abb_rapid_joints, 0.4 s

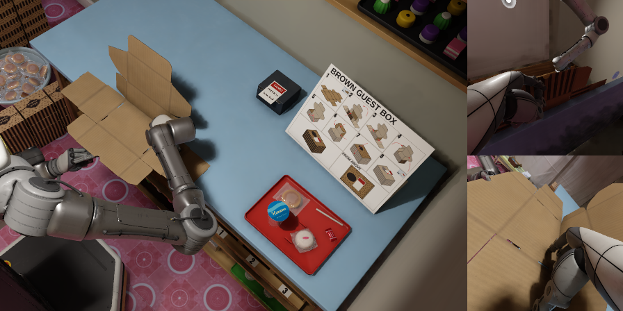R joints 42 44 -64 107 64 -46 -28, 574 -82 813, 17 1 -98, 4 100 2, 74, tips 9 -12 132, 16 111 134, 6 47 80, -11 43 71. L joints -15 -1 3 68 142 -80 -154, 390 71 714, 84 -53 -9, 0 17 -99, 0, tips 27 -85 102, 31 -119 131, 5 -44 70, -10 -41 64. Torso joints 772. Base. Camera 14 -765 2213, 42 29 -86, 67 -73 8
T_ROB_R: MoveAbsJ [42.4,44.4,-63.8,107.0,64.5,-46.5,-27.6], vmax, fine, tool0;
T_ROB_R: g_MoveTo 74.5;
T_ROB_R: Set_thumb [8.6,-11.5,132.3];
T_ROB_R: Set_index [15.9,111.5,134.4];
T_ROB_R: Set_middle [6.5,46.8,80.3];
T_ROB_R: Set_ring [-10.5,43.2,71.5];
T_ROB_L: MoveAbsJ [-15.5,-1.2,2.8,68.3,142.1,-80.2,-154.0], vmax, fine, tool0;
T_ROB_L: g_MoveTo 0.0;
T_ROB_L: Set_thumb [27.2,-85.2,101.9];
T_ROB_L: Set_index [31.4,-119.2,130.8];
T_ROB_L: Set_middle [5.4,-43.6,70.2];
T_ROB_L: Set_ring [-10.3,-40.9,63.8];
Set_torso [771.7];
Set_base [0.0,0.0,0.0];

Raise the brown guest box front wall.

T_ROB_R: MoveAbsJ [42.1,44.4,-63.9,106.8,64.6,-46.1,-27.9], vmax, fine, tool0;
T_ROB_R: g_MoveTo 72.6;
T_ROB_R: Set_thumb [8.6,-9.0,133.3];
T_ROB_R: Set_index [16.8,112.2,134.5];
T_ROB_R: Set_middle [6.6,46.8,80.8];
T_ROB_R: Set_ring [-10.4,43.2,71.5];
T_ROB_L: MoveAbsJ [-21.4,0.0,-0.8,82.0,141.1,-69.7,-145.4], vmax, fine, tool0;
T_ROB_L: Set_thumb [27.7,-85.8,101.1];
T_ROB_L: Set_index [31.5,-119.1,130.8];
T_ROB_L: Set_middle [5.5,-43.3,69.3];
T_ROB_L: Set_ring [-10.3,-40.9,63.7];
Set_base [0.0,-0.1,0.0];
